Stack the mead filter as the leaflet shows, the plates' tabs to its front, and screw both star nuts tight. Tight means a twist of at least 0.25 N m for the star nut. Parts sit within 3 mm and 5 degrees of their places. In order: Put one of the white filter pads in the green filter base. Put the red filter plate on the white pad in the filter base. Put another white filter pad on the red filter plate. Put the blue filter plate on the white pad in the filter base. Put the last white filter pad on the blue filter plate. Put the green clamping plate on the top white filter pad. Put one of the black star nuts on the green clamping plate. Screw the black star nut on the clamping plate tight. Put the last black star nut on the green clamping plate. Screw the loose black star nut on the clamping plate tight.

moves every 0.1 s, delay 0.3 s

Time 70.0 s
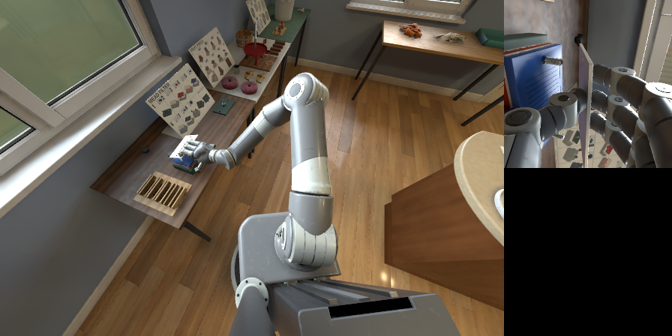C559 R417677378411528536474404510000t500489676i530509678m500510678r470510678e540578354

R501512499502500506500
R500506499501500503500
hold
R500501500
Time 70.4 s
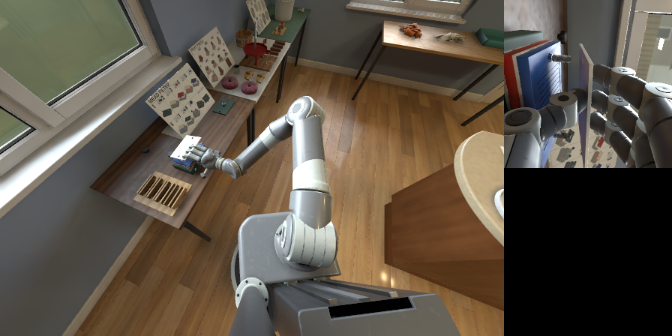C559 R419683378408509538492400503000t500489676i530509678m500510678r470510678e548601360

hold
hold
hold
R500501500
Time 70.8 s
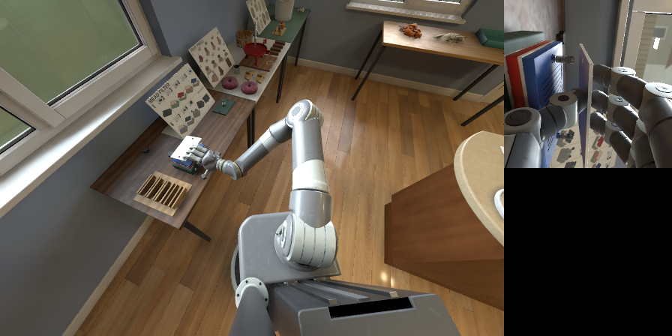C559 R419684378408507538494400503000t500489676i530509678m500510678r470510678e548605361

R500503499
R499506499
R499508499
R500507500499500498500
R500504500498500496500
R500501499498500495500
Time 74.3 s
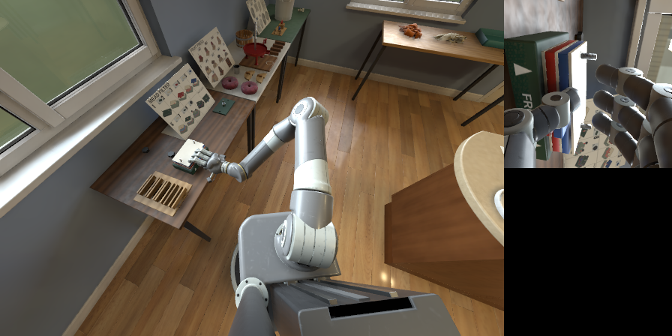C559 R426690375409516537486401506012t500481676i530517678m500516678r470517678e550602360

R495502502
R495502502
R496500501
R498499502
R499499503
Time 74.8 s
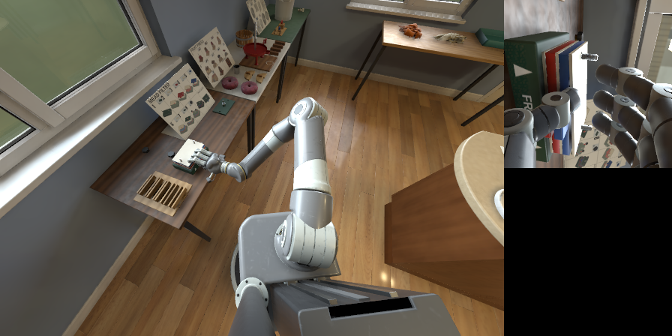C559 R425690375409516537486401506012t500481676i530517678m500516678r470517678e550603360

R499500503
R498500502
hold
R500499501
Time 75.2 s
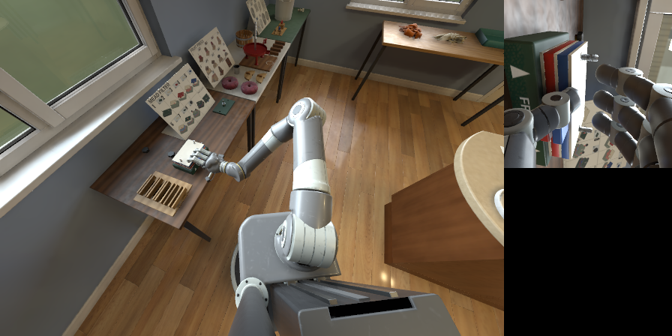C559 R424691376409516537486401506012t500481676i530517678m500516678r470517678e549603361

R504499499
R508500497
hold
R502500499
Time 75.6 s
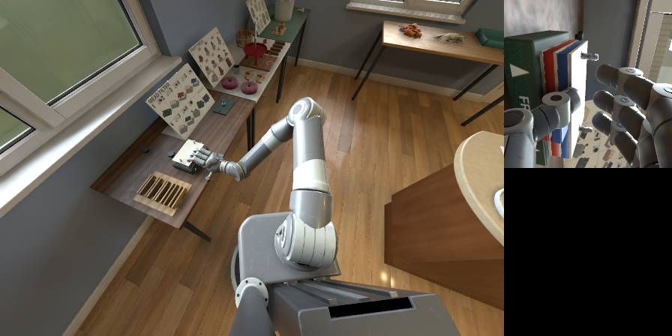C559 R424690376409516537485401506012t500481676i530517678m500516678r470517678e549603361

hold
hold
R502496501499501498500
R505491502498503496500
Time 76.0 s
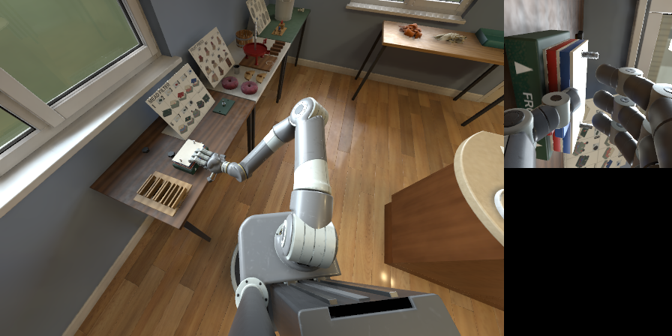C559 R426690375409516537486401506012t500481676i530517678m500516678r470517678e550602360

R514488504497504493500
R523489507496506490500
R534492511495508488500
R543496514493509487500
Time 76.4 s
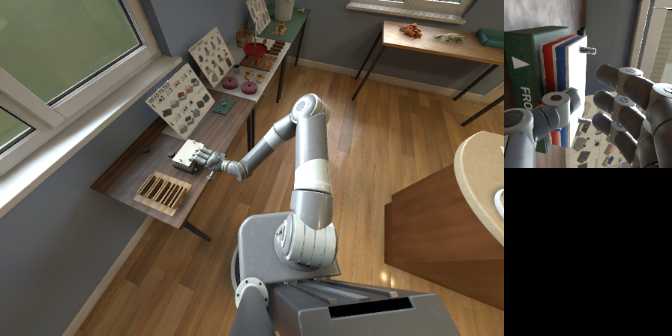C559 R428688376410520539482402509012t500481676i530517678m500516678r470517678e551598360

R548498516492509487500
R549500517491509487500
R550502518491510487500
R550502519491510486500
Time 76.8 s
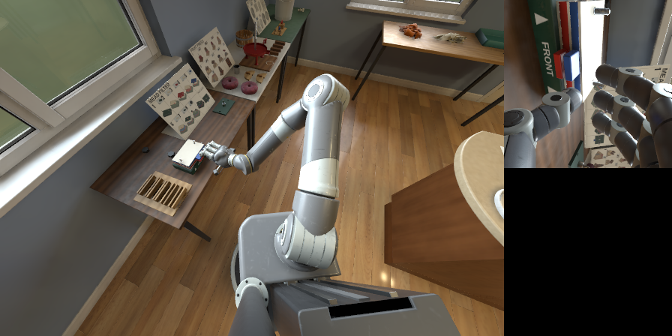C559 R445686382421540547466408520012t500481676i530517678m500516678r470517678e554579353

R550501518490509487500
R551501518489510487500
R551502518489510488500
R549502519489509488500
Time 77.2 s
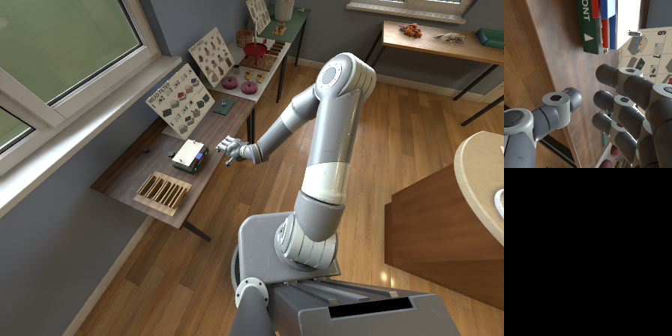C559 R467687390438560550453420538012t500481676i530517678m500516678r470517678e556560342

R550502519488509488500
R550501519488510489500
R550501519487510489500
R550502520487510490500
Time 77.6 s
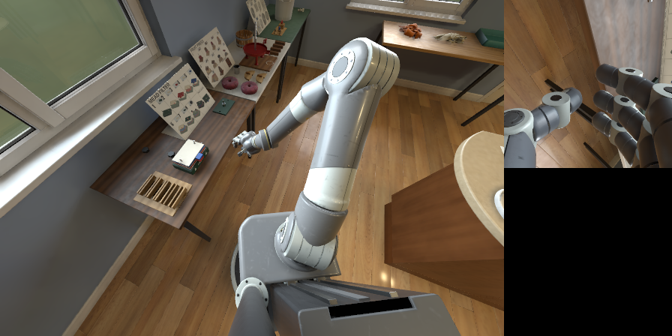C559 R490688397457578546447437557012t500481676i530517678m500516678r470517678e556549332

R551502520487510490500
R551501519487510491500
R550500518489511493500
R551499517490513494500
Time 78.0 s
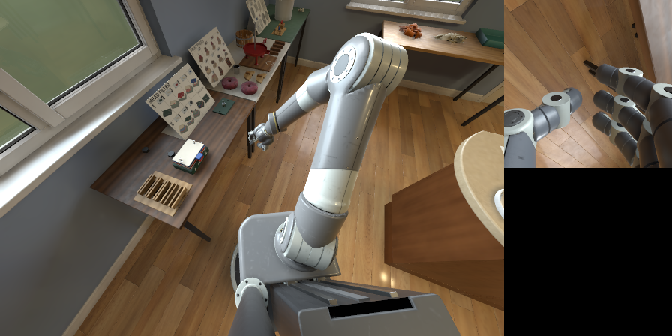C559 R513689405476591535450458575012t500481676i530517678m500516678r470517678e555546329

R552497516492514495500
R552495516494515497500
R552495514495517498500
R552495514495517498500
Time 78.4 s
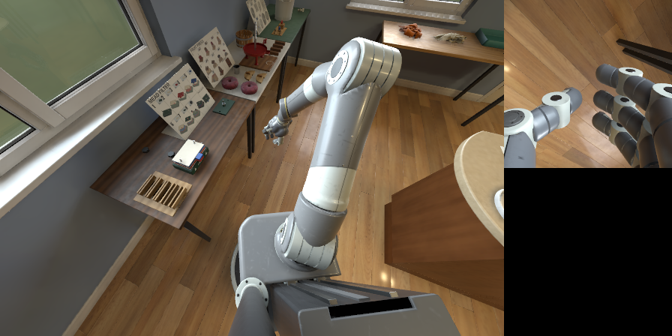C559 R536689413490597522461476589012t500481676i530517678m500516678r470517678e555549332

R551494514495517498500
R552494514495517499500
R553494514495517499500
R552495514495516500500
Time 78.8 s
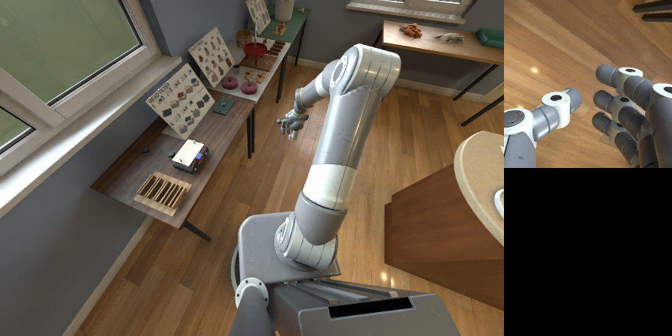C559 R560686419497599515485485598012t500481676i530517678m500516678r470517678e559552334

R551495514495516500500
R551495513495517500500
R545496512496515500500
R536499510497512500500
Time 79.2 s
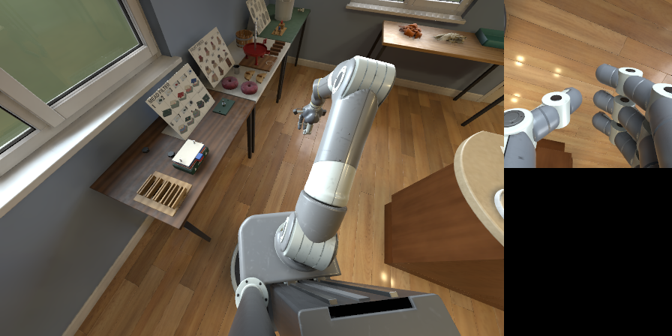C559 R583684425500600507511493599012t500481676i530517678m500516678r470517678e564560339

R524501507498509500500
R514502504499505500500
R506501501500502500500
R502500500500501500500
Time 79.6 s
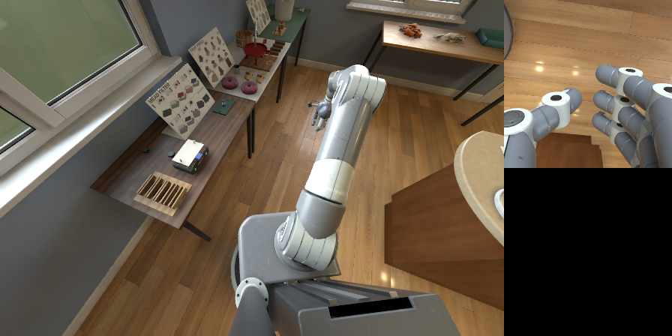C559 R601683430500600501532499595012t500481676i530517678m500516678r470517678e570571344

hold
hold
Ri500501500m500501500r500501500
Rt500490504i500516504m500511503r500515504
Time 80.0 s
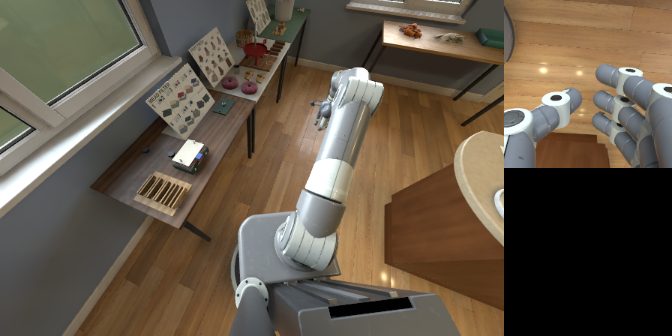C559 R604683431500600500535500594012t500481676i530517678m500516678r470517678e571575346

Rt500466508i500553505m500535507r500548506
Rt500446505i500581494m500553504r500581495
Rt500439498i500588477m500562497r500581484
Rt500454494m500545493r500563474
Ri500524487r500534480
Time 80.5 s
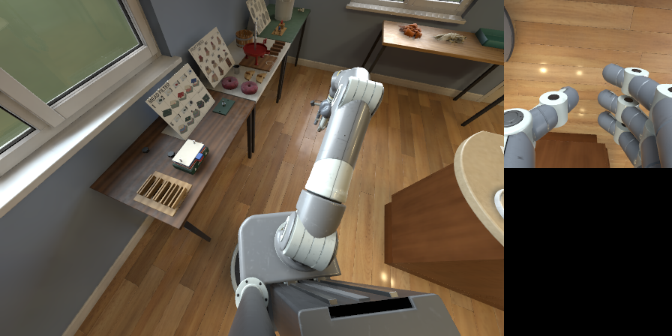C559 R604683431500600500535500594031t500473680i530533683m500527682r470532683e571575346

Rt500484494i500513490r500518486
hold
Rt500495498i500507494 B501500501
Rr500503497 B508500508
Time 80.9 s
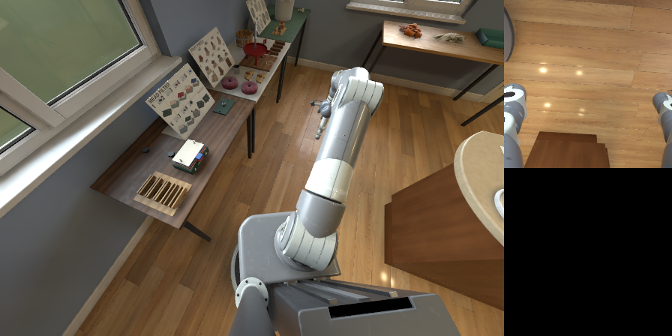C559 R604683431500600500535500594149t500415679i530617663m500587679r470617663e571575346

Rr500503497 B522500521
R497501502r500503497 B536501535
B547502546
Rr500503497 B554503552
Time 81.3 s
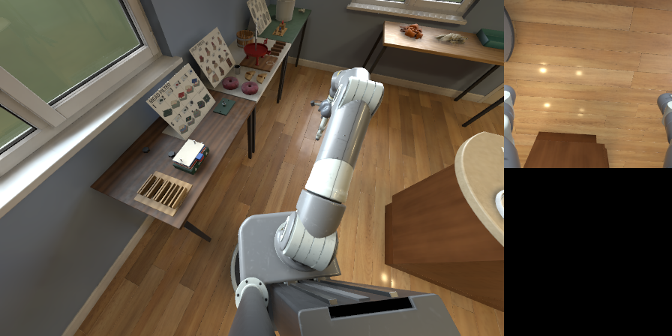C559 R604683431500600500535500594152t500407676i530624657m500590678r470620661e571575347

R499499501r500506495 B556503553
R499500501 B552502550
B544502542
B533501532
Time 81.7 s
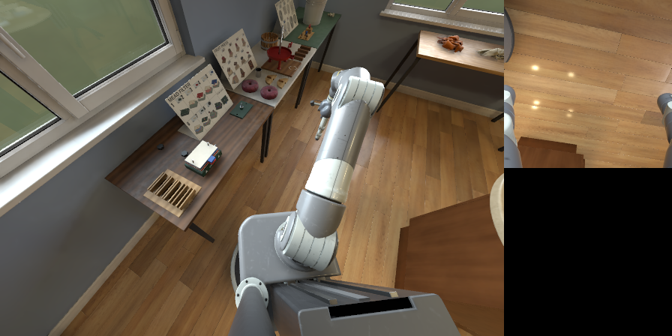C559 R603683431500600500535500594152t500407676i530625657m500590678r470618663e571575346

R501499498 B518501517
B509500509
R503498497 B514500517
R500500501 B528501534
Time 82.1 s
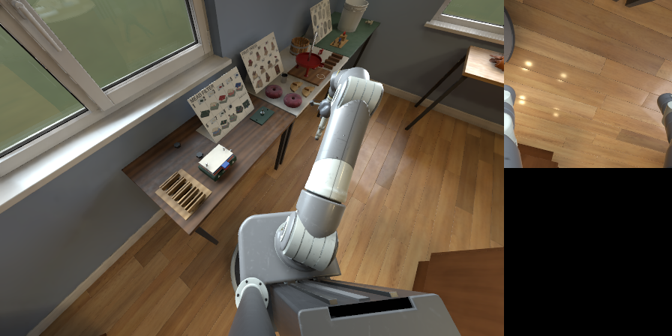C559 R603683431500600500535500594152t500407676i530625657m500590678r470624658e571575345

R495503505 B541502548
B550503556
R499499500 B555503560
B555503560
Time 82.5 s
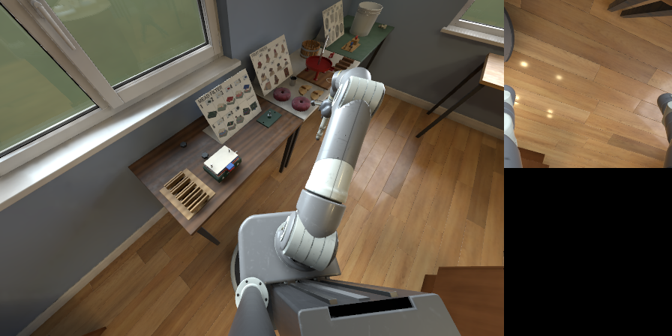C559 R604683431500600500535500594152t500407676i530625657m500590678r470624657e571575347

B550503556
B540502546
B527501530
R503499497 B513501514
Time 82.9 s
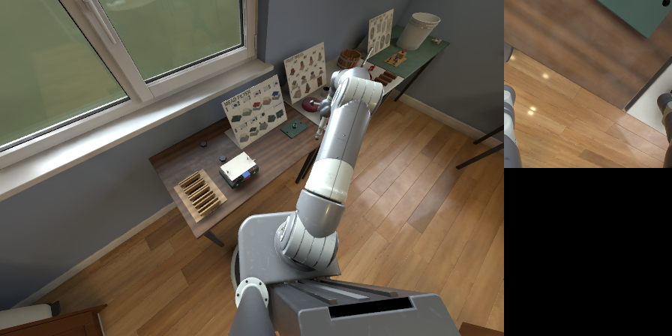C559 R603683431500600500535500594152t500407676i530625657m500590678r470624657e571575346

R504499497
hold
hold
hold
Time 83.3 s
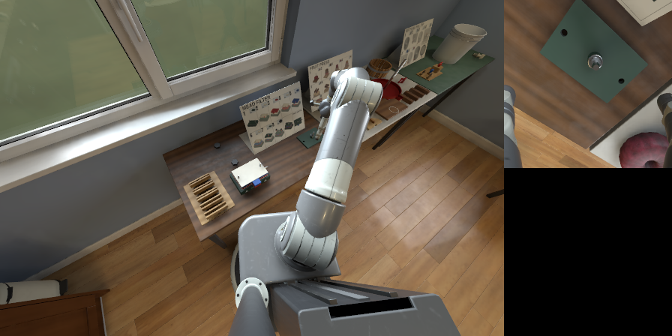C559 R603683430500600499535500594152t500407676i530625657m500590678r470624657e571575345

hold
hold
hold
R500500500500501500500t500503500m500498500 B500500500
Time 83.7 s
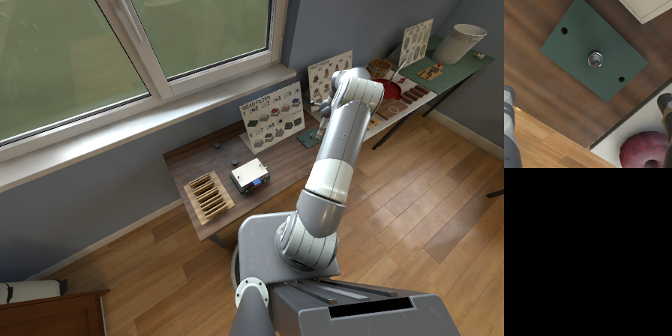C559 R604683430500600500535500594152t500407676i530625657m500590678r470624657e571575346

R500500500500502500500t500511500m500489500
R499501501500503500500t500512500m500488500
R499502501500504500500t500510499m500489499
R499502501500505500500t500508499m500490499
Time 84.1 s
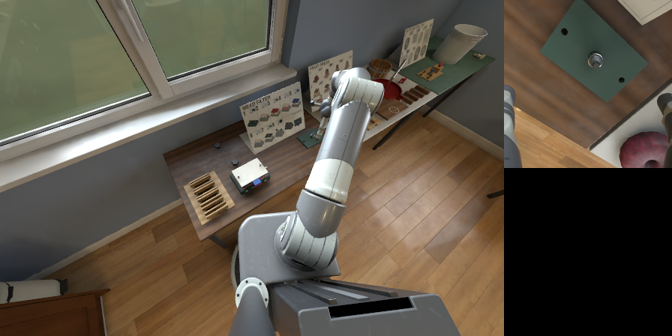C559 R604683431500600500536500593152t500408676i530625657m500590678r470624657e571575346

R499502501500506500500t500507500m500489500
R499502501500508500500t500507500m500488500
R499502502500509500500t500507499m500487500
R498503502500510500500t500507499m500488500
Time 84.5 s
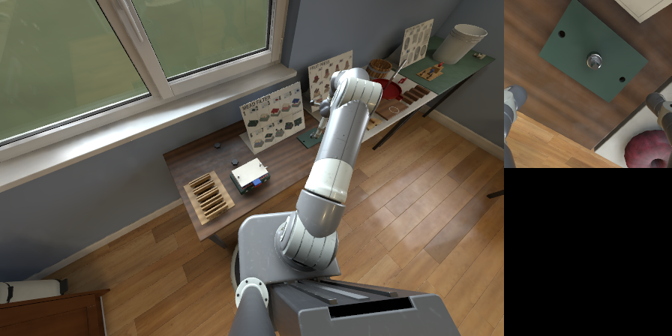C559 R603684431500600500541500591131t500421676i530625657m500575678r470624657e571575346

R498504502500511500500t500508499m500488500
R498504503500512500500t500508500m500488500
R498504503500513500500t500509500m500488500
R497505503500513500500t500509500m500488500
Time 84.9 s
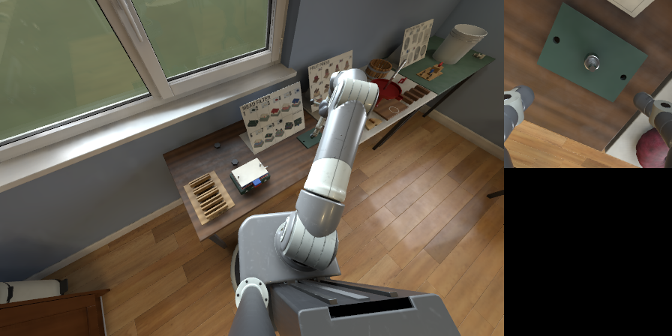C559 R603685432500600500553500585108t500429676i530625657m500560678r470624657e570577347

R497505503500512500500t500510500m500488500
R498505503500510500500t500510500m500488500
R498505503501509500500t500510500m500488500
R498505503501509500500t500510500m500495500
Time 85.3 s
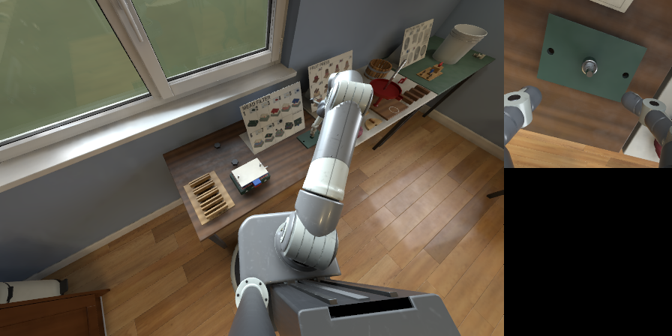C559 R602687433500600499569501572086t500438676i530625657m500546678r470624657e568579349

R499505502500507500500t500512500m500495500
R499505502500506499500t500512500m500497500
R498504502500505500500t500512500
R498503501500503500500t500512500
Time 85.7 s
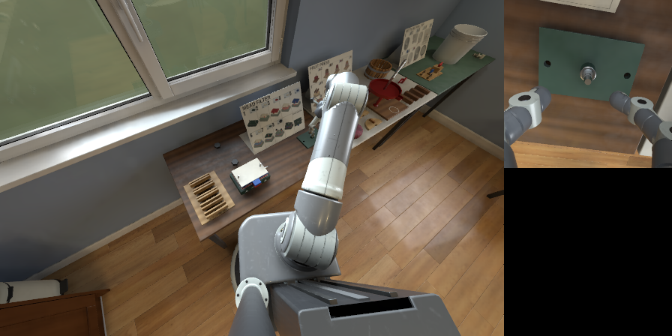C559 R601689434500600500579500561062t500448676i530625657m500533678r470624657e567581350

R499503501500502500500t500503500i500499501m500494499
R499503500t500510498i500495505m500481495r500497502
R500503500t500501500i500501500m500499500r500500499
R500503500t500511498i500497502m500491497r500499501
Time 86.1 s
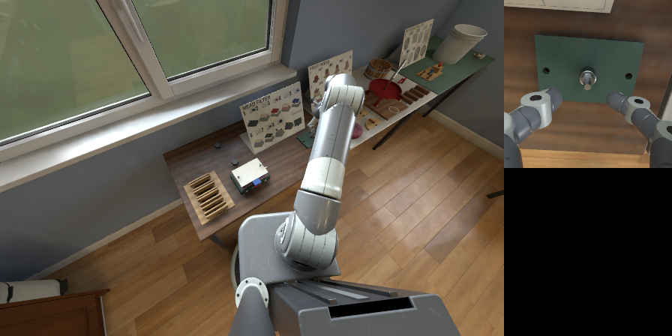C559 R600691435500600500584500555046t500461676i530625657m500531678r470624657e566583351

R500502500500501500500t500501501i500502498m500511503r500503498
Ri500502498
Ri500503497
Ri500505496
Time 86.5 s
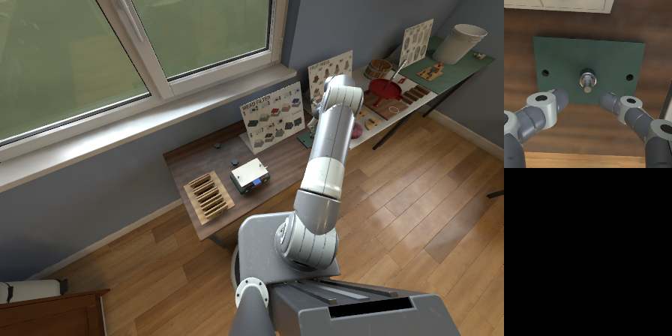C559 R600693435500600500584500554032t500467675i530623658m500522676r470623658e566584352

Ri500505496
R500501500i500505496
R500506500
R501513499
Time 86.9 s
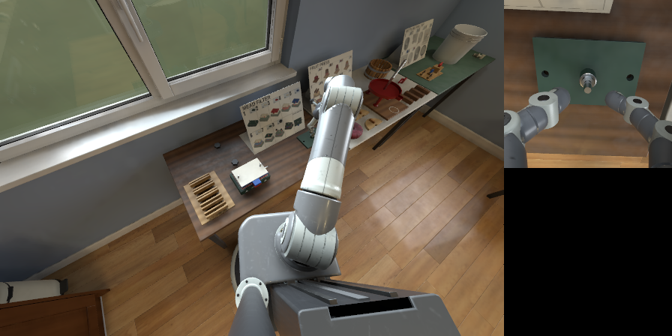C559 R600693435500600500585500553039t500468676i530620661m500530678r470624658e566584352

R501520499
R500523500
R500522500
R500519500
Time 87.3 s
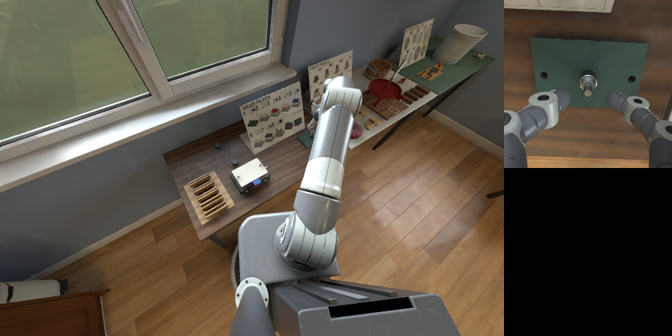C559 R600696435500600500585500553039t500468676i530624658m500530678r470623658e567585352

R500515499
R500510500
R500505500
hold
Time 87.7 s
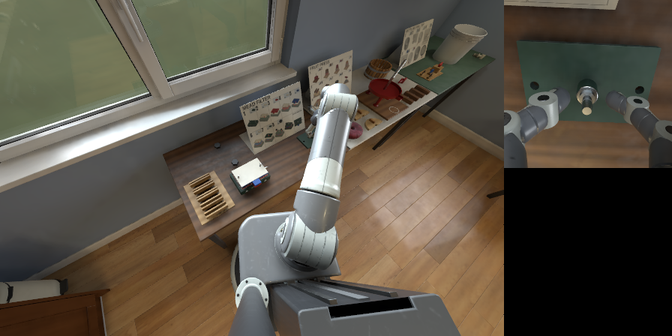C559 R600705435500600499585500553039t500468676i530623658m500530678r470623658e567591354

hold
Rt500509500m500491500
Rt500512500m500488500
Rt500513500m500487500
Rt500505499i500501499m500492498r500501499
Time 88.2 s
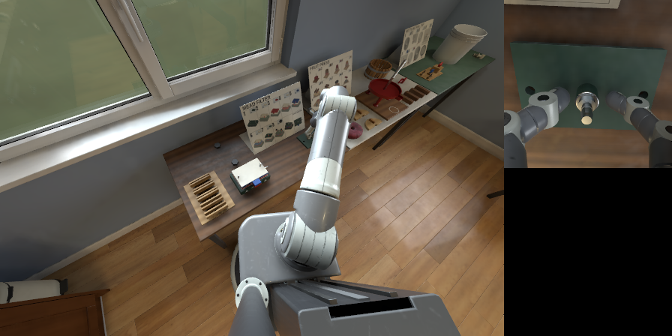C559 R601708435500600500585500553039t500468676i530623658m500530678r470623658e568593354

Rt500514494i500498502m500478490r500498502
R500502500t500524489i500494505m500464481r500494505
R499499499t500527487i500491507m500461478r500491507
R497494498t500527488i500491507m500461479r500490507
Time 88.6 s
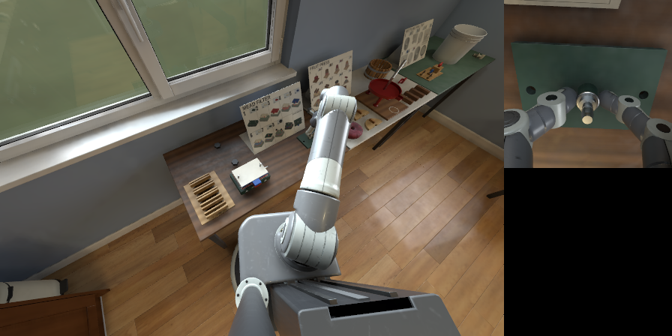C559 R600708435500600500585500553022t500476677i530623658m500521679r470623658e568592354

R491487495i500493505r500493505
R484480490i500497502
R475475483r500501499
R467477476
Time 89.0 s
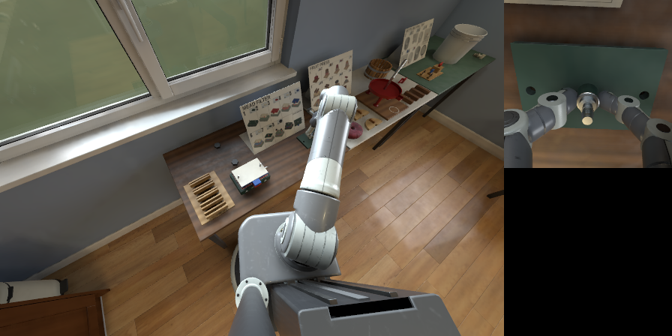C559 R600708434500600499585501553019t500478675i530612668m500520678r470612668e567592354

R461479473
R458481471
R457482470
R457483470
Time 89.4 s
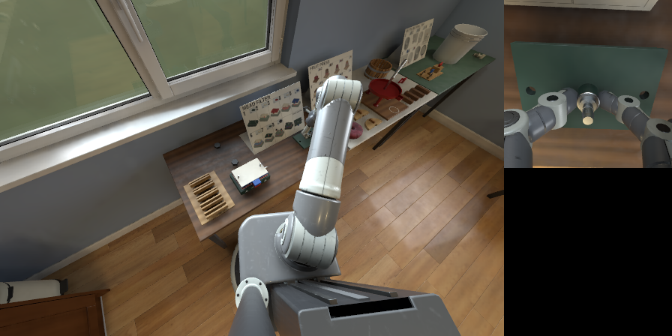C559 R589700427500600500585500553019t500478675i530606672m500520678r470604673e561575350

R458483471
R458482471
R458482470i500502499r500505497
R458483470
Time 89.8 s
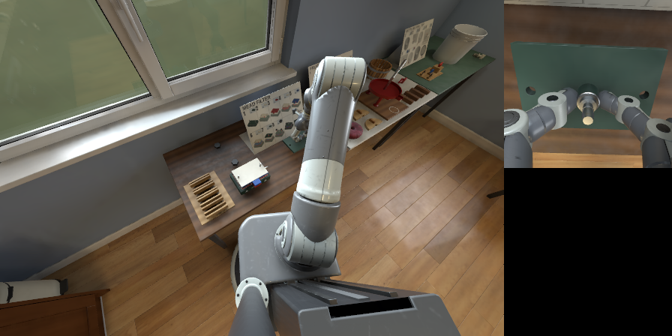C559 R570693414500600501585499553019t500478675i530606672m500520678r470603673e550559341

R458484470e483478477
R458484470
R458484470
R458486469
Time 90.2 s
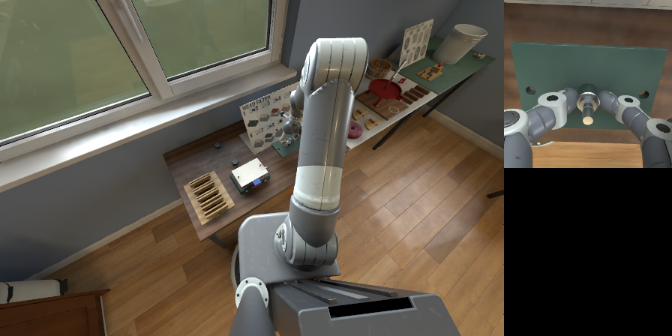C559 R552686401500600501585500553019t500478675i530607671m500520678r470606672e540546331

R458488468
R458490467
R458490467
R459491466
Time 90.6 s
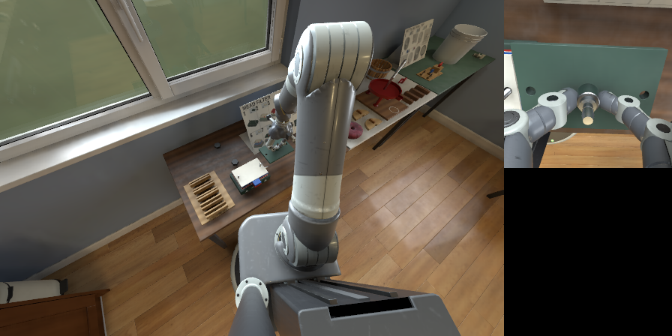C559 R533680387500600500585500553019t500478675i530608671m500520678r470608670e532537320

R461492467
R463495469
R469499475
R477503481
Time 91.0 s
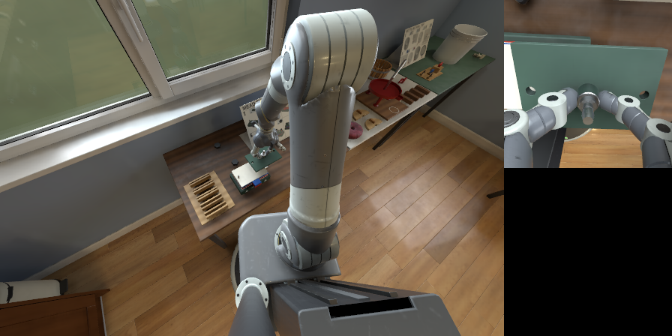C559 R514676372500600500585500553019t500478675i530608671m500520678r470608670e526531309

R486504489
R494505495
R498504498
hold
